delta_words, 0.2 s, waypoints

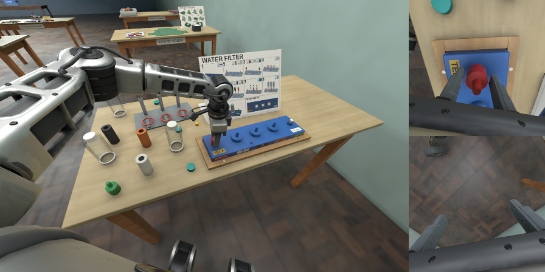R 490 239 89, 0 100 1, 17 -1 99, 110. L 43 401 372, 0 100 0, -6 0 100, 46. Base. Head 15 46. Camera 467, 0 72 70, 100 0 0

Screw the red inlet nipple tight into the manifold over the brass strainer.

R right 0 tipaway 0 L right 0 cw 3 close 19 B500500501 E496497
